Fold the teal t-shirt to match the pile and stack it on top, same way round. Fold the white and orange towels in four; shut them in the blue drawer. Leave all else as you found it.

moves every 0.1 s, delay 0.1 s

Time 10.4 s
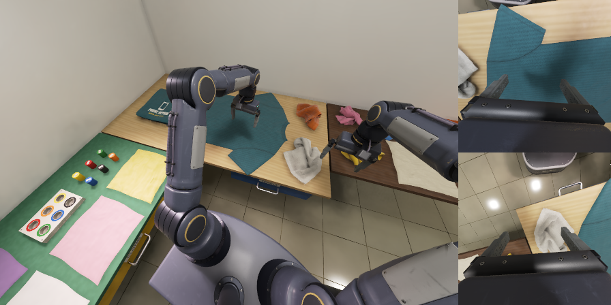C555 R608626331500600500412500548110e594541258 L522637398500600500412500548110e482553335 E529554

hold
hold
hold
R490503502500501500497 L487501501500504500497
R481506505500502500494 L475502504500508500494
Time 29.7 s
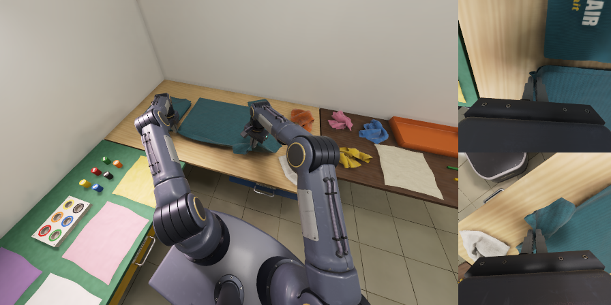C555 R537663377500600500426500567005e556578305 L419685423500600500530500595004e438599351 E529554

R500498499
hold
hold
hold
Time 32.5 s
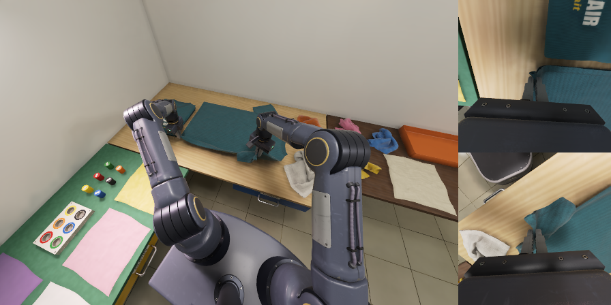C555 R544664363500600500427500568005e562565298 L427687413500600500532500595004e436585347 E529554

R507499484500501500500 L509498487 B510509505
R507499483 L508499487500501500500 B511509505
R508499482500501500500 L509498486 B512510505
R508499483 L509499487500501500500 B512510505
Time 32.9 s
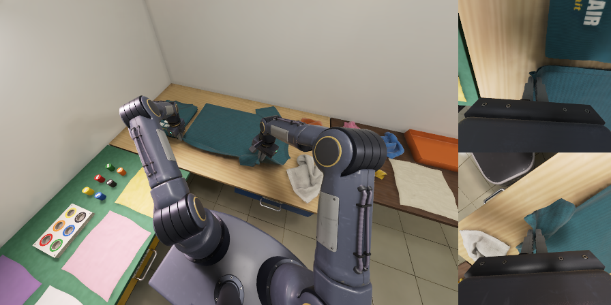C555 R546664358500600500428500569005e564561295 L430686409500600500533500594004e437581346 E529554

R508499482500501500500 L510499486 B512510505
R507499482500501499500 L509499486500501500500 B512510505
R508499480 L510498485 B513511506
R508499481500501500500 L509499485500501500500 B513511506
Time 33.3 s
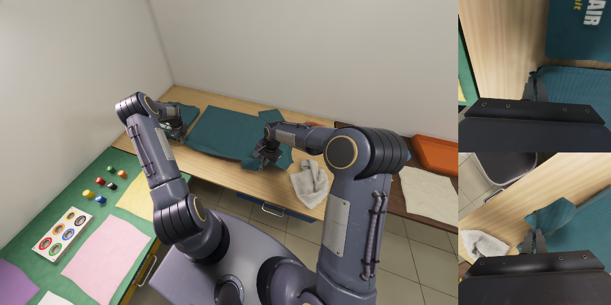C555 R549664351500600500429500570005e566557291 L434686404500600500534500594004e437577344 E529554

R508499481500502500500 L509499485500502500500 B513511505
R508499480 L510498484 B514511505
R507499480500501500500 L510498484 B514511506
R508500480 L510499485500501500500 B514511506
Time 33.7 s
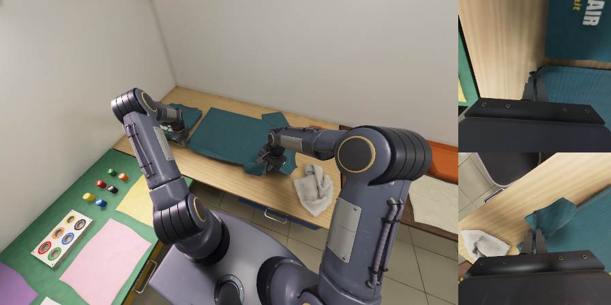C555 R552664344500600500430500572005e568553287 L438686398500600500536500593004e438572342 E529554

R508499479500501500500 L510499484 B514511506
R508499479500501500500 L510499484500501500500 B514512506
R508499479500501500500 L510499484500501500500 B514512506
R508499479500501500500 L510498483500501500500 B514512506
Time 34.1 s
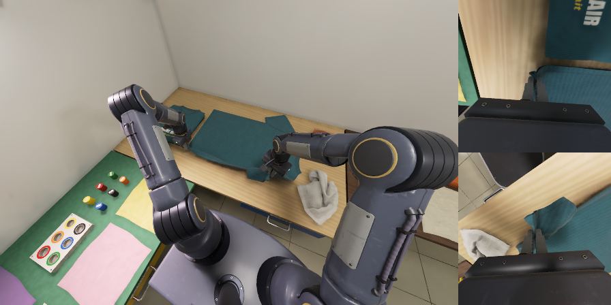C555 R555664336500600500431500572005e570549283 L442686392500600500537500593004e439569340 E529554

R508500479500502500500 L510499483500501500500 B514511506
R508500479 L510499484500502500500 B514511506
R508499478 L510499483 B514512506
R507499479500501500500 L510499484 B514512506
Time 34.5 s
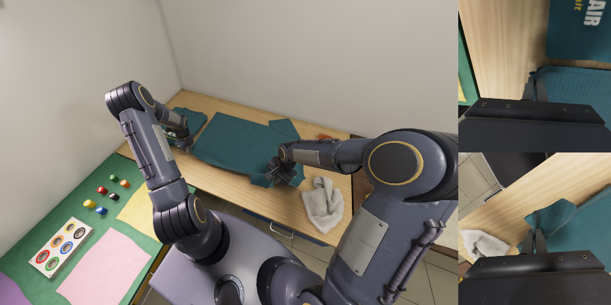C555 R559664326500600500433500574005e572545278 L447686385500600500540500592004e440564338 E529554

R507499478 L510499484500501500500 B514512506
R507499479500501500500 L510499484 B514511506
R507500479 L509499483500501500500 B514511506
R507500479500501500500 L509498483500501500500 B514511506
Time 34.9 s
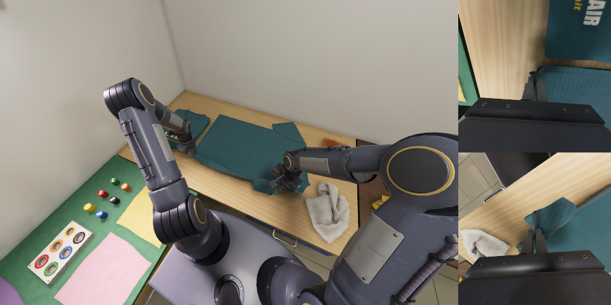C555 R562664318500600500434500575005e574542273 L451686378500600499541501591004e442562337 E529554

R507499480500502500500 L509499484500502500500 B514512506
R506499480 L509499484 B514511506
R506499480 L508499485 B513511506
R507500481499501500500 L508499485500501500500 B512510506
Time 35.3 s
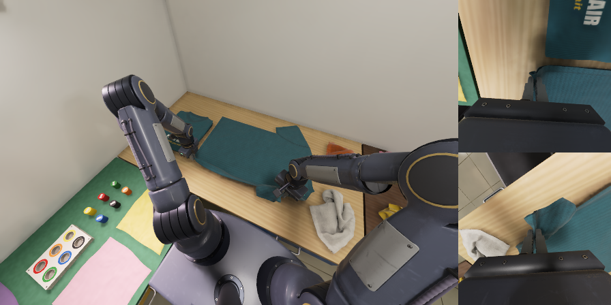C555 R564664311500600500435500576005e575540269 L454686373500600500542500591004e444560335 E529554

R507499481 L508499485 B512510505
R505499482500501500500 L508499485500501500500 B512510505
R505500482 L508499486500501500500 B512510505
R505500483500501500500 L507499487500501500500 B512509505
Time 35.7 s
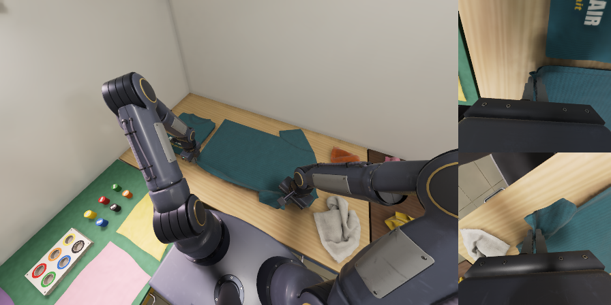C555 R567664304500600500436500577005e576538265 L457686367500600500543500590004e446557334 E529554

R506499482 L507499487 B511509505
R506499483500501500500 L507499486500501500500 B511509504
R504500484500501500500 L506499487 B510509504
R504500485 L506499488500501500500 B510508504
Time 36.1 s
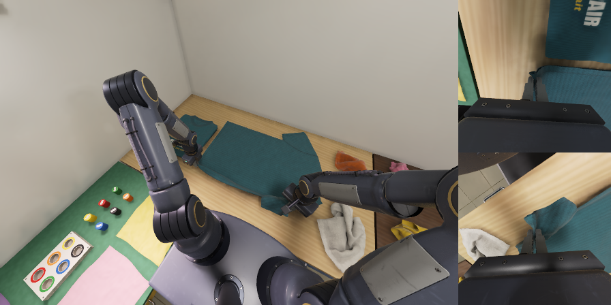C555 R569664297500600500437500578005e577537261 L460686362500600500545500589004e448556333 E529554

R504500486500501500500 L507499488 B509508504
R504499486 L506499489 B509507504
R504499486 L505499489500501500500 B509507504
R504500487 L505499490 B508506504
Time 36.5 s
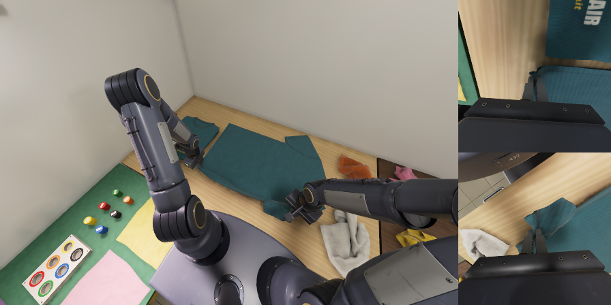C555 R570664292500600500438500578005e578535257 L462686357500600499545501589004e450554333 E529554

R503500489500501500500 L505499491 B507506503
R502499489 L504499491 B507506503
R502499490 L504499492501501500500 B507506503
R503500490 L503499493 B506505503
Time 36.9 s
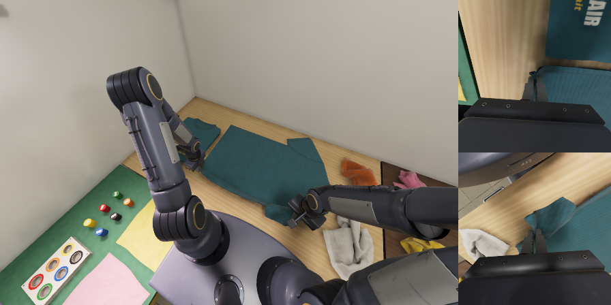C555 R571664287500600500439500579005e579535255 L464686354500600499546500589004e452553333 E529554

R503500491 L503499493 B505504502
R502499492500501500500 L503499493 B505503502
R502499493 L503499494 B504503501
R502500494 L502500495 B503503501
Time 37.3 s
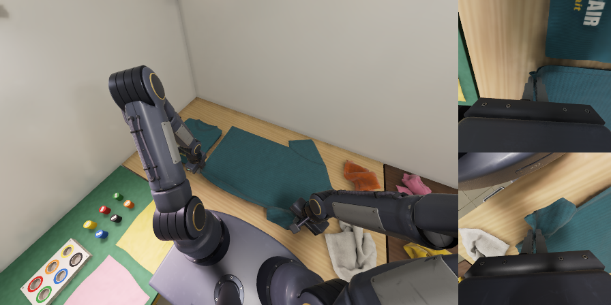C555 R572664284500600500439500579005e580534253 L466686352500600500547500588004e454552332 E529554

R501500495 L502500495 B503503501
R500499496 L501499496
R501499497 L501499498 B502501501
L501499498500501500500
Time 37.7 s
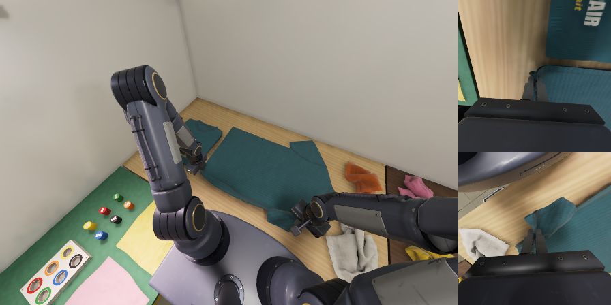C555 R573664282500600500439500579005e580534251 L466686350500600500547500588004e455552332 E529554

hold
R500500499
hold
hold
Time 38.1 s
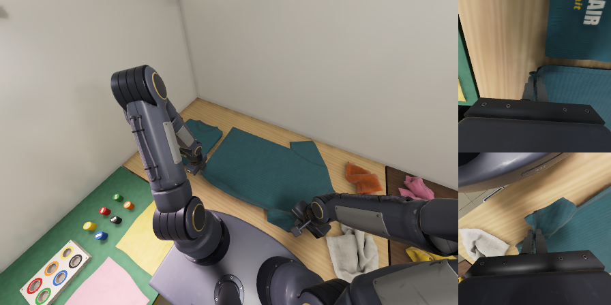C555 R573664282500600500439500580005e580534251 L466686350500600500548500588004e455552332 E529554

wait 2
E491502
E468507
E437514
E413520
E409521
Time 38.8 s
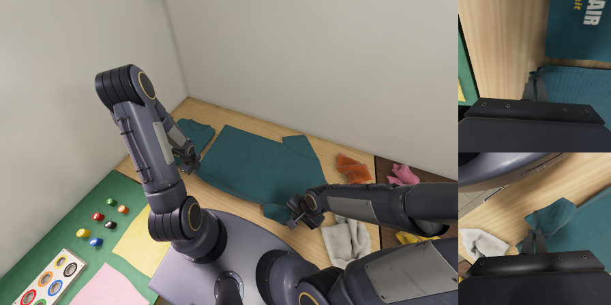C556 R568664289500600500432500573005e578533259 L455686346500600500539500592004e445552327 E523556

E428517
hold
hold
hold
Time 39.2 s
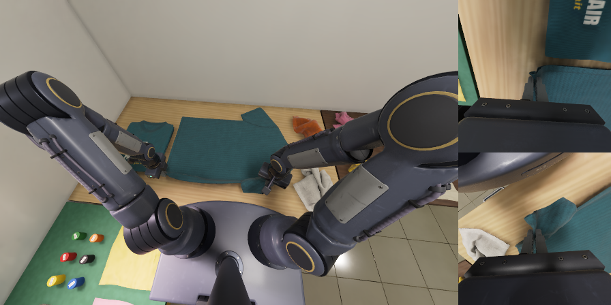C560 R547663307500600500412500547005e566532282 L422685325500600500507500600004e419551304 E504560

hold
hold
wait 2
R499496506499499500500 L500498503498500500500
R499493513497498500500 L499496507496501501500
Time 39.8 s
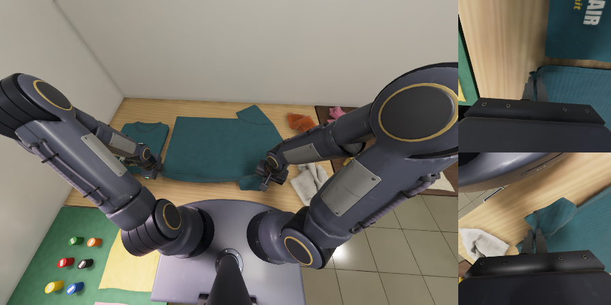C561 R545662308500600500411500545005e565532283 L420685323500600500505500600004e417551302 E503560

R499492519496497501500 L499494509495501501500
R500492521496496501500 L500494509495501501500
R500493522497495501500 L501494508494500500500
R500494521497495500500 L501495507494500500500
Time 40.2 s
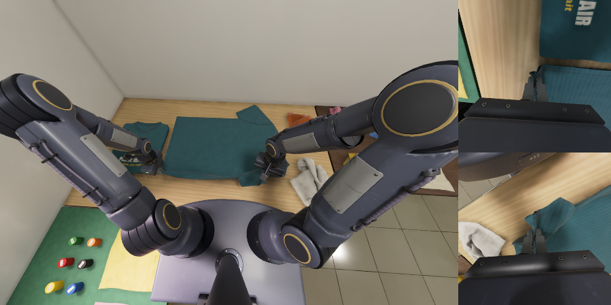C561 R545660315499600495409502542005e568533285 L419683326499600494506506600004e417551302 E503560

R501496521496495500500 L501496507494500500500
R501496523496495501500 L501496508494500501500
R501497523497496501500 L501497509494500501500
R500498523497496501500 L501497509494500501500
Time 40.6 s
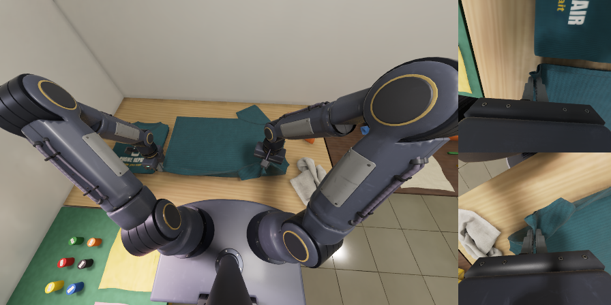C561 R545658324499599489406503535005e568536291 L420681330499599485506515599004e417553305 E503560

R500500522496496501500 L501498508494500500500
R500501523496496501500 L501498509494500500500
R501502522497495501500 L501499508494500500500
R501503522497495501500 L501499508494500501500
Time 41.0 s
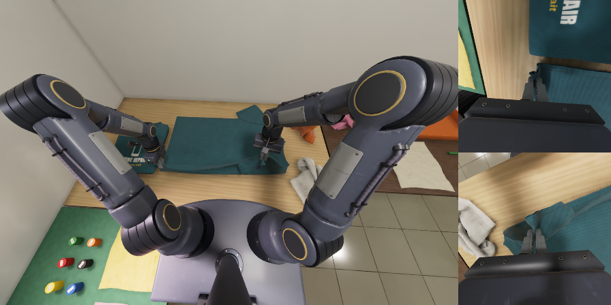C561 R545658334499599484404504529005e568540298 L420681334498597476506524597004e418556309 E503560

R501504521497496501500 L501500508494500501500
R500505522497496501500 L501500509494500501500
R500506522496496501500 L501501508494500500500
R500507521496495501500 L502501508494500500500
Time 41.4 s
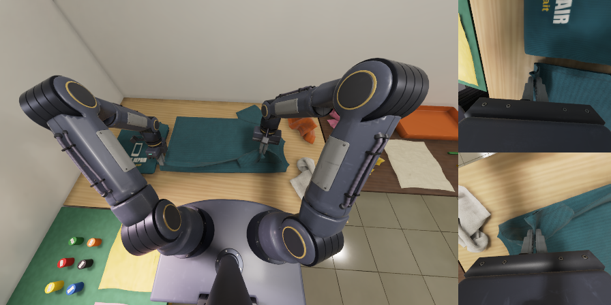C561 R545659343499598479403504523005e567545306 L420681337498595467506533594004e419560313 E503560

R501508520497496502500 L501501508494500500500
R501509519497496502500 L501502508494500501500
R502510518497496501500 L501502507495500501500
R502511518496495501500 L501503507494500501500
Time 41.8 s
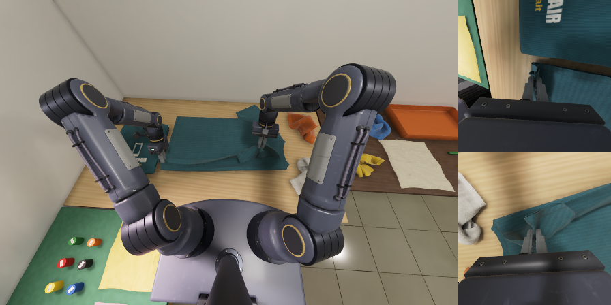C561 R545663352498596473401503517005e566552314 L420682341497591459506541591004e420565318 E503560

R502511517496496502500 L501503506494500500500
R501512516496496502500 L502504506494500500500
R501513515497496502500 L501504506494500500500
R502514514497496502500 L501504505494500501500
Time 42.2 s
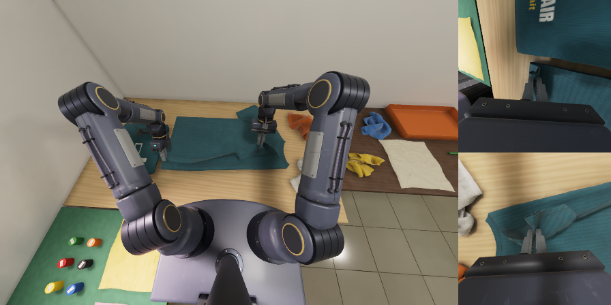C561 R545668359498594467401501510005e565561322 L421683344497587452505548587004e421570323 E503560

R502515514497496502500 L501505505494500501500
R501514512497496502500 L501505504495500501500
R501509506498497501500 L500503502497500500500
hold
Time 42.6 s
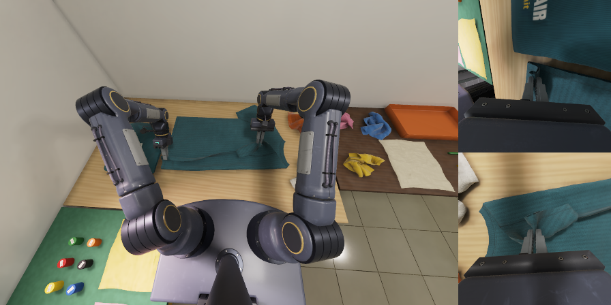C561 R545674365497593462400499505005e564571328 L421686346496583444505556583004e423577328 E503560

hold
R500499499
hold
hold
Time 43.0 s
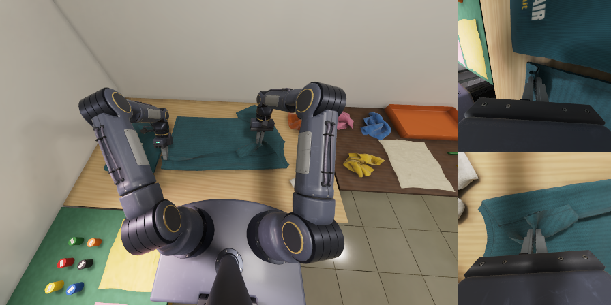C561 R545675366498592462400499504005e564572329 L421686347497582444505557582004e423578328 E503560

hold
hold
hold
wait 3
R500491491502502499500 L501497496502500500500
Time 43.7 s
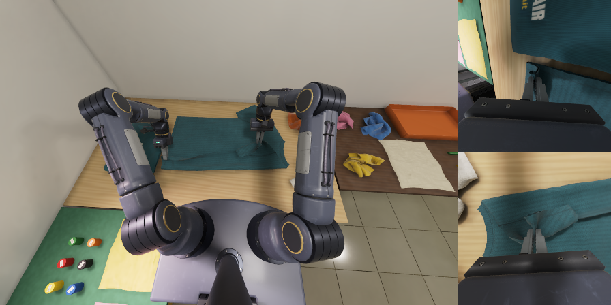C561 R545675366498592462400499504005e564572329 L421686347497583444505556582004e423578328 E503560

R500483482503504498500 L500495493504500500500
R500478478504505498500 L500494492506500500500
R500480478504505499500 L500495492506500500500
R500481479505505499500 L500495493506500499500
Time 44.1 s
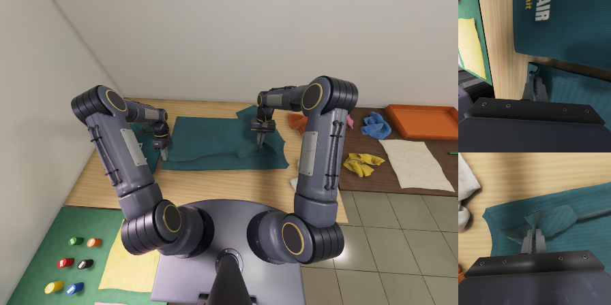C561 R545670360498594465400501508005e565564324 L421685345497585448505553585004e422574326 E503560

R499482479504505498500 L500495493506500499500
R499483479504505498500 L500496493506500500500
R499485479504505498500 L500497493506500500500
R501487479504506498500 L500497492506500500500
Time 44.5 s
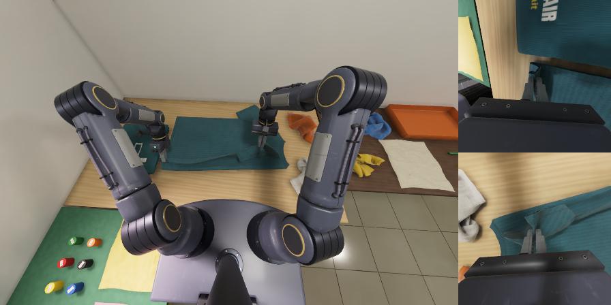C561 R545662352498596471401502515005e566553315 L421683342497589455505545589004e420568321 E503560

R500489480504506498500 L500497492506500499500
R500492480504505498500 L500497493506500499500
R499495480504505498500 L500498493506500500500
R500497481503504499500 L500499493505500500500
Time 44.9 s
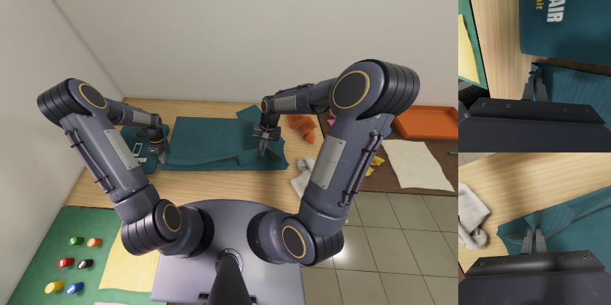C561 R544658344498597478403504523005e567545306 L420682339498593463506537593004e419563317 E503560

R500499481502503499500 L500499493505500500500
R500500481502503499500 L500499493504500500500
R500500481503503499500 L500499492504500500500
R501499482503503500500 L500499492504500500500
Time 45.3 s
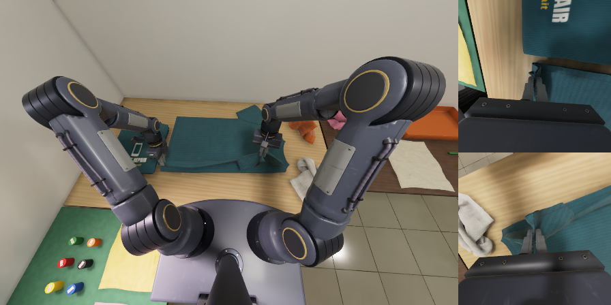C561 R544658336499598481404504529005e567541300 L420682337498595469506531595004e418560313 E503560

R500499482503503500500 L500499493504500500500
R500499482503504500500 L500500493504500499500
R500499482503504499500 L500500493504500499500
R500499483503503499500 L500499493504500500500
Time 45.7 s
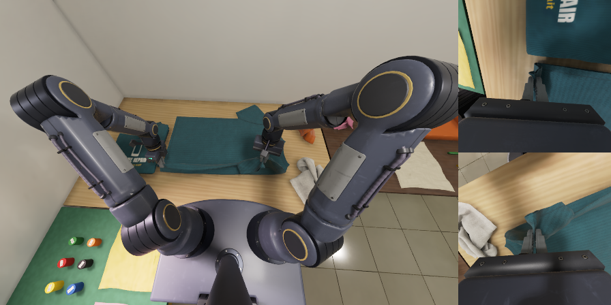C561 R544657329498599486406503533005e568538294 L420682334498597475506525597004e418557310 E503560

R501500483503503499500 L500500493504500500500
R501500483502503499500 L500500493504500500500
R500499484502503500500 L500500493504500500500
R500499489 L500500495503500500500
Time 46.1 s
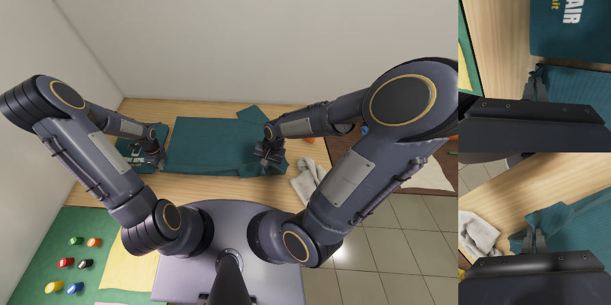C561 R544657322500600490408503538005e568535288 L420683331499598481506519598004e417555307 E503560

hold
hold
hold
L501499499
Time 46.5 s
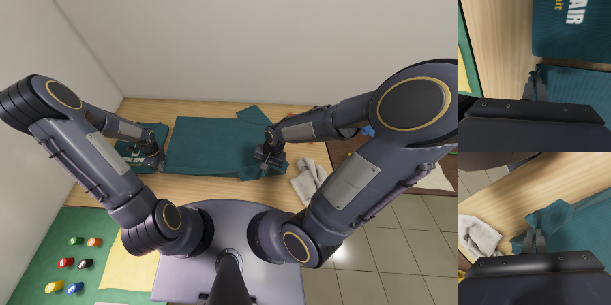C561 R544657320499600491408503539005e568534287 L420683331499598483506517598004e417554307 E503560

hold
hold
hold
hold
